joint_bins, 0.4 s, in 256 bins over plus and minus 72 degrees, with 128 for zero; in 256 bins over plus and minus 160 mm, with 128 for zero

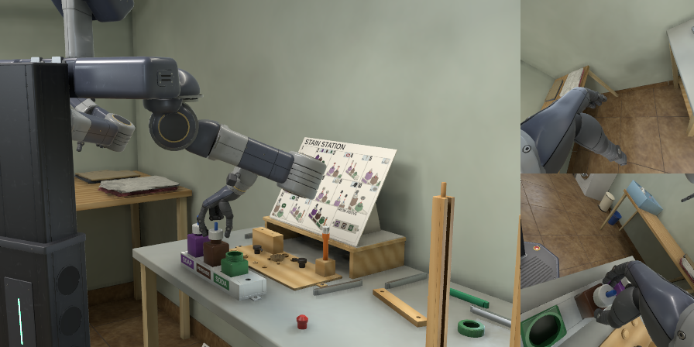R joints 55 67 -96 97 98 -67 -60, 401 -120 131, 0 -1 -100, -11 99 -1, 49, tips 15 15 124, 24 79 126, 6 79 126, -10 41 65, -22 40 58. L joints 3 80 61 78 -37 -102 -63, 543 457 329, 0 0 -100, -100 0 0, 96, tips 15 12 123, 21 -106 124, 4 -106 125, -13 -107 122, -28 -104 102. Torso joints 641. Base. Camera -936 -930 564, 88 44 -17, 45 -89 0

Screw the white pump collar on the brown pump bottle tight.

96 135 133 98 143 86 59 129 128 128 128 128 128 128 128 128 128 128 127 129 128 128 129 128 128 128 128 128 128 128 255 128 128 128 128 128 128 128 128 128 128 128 128 128 128 128 129 128 128 128
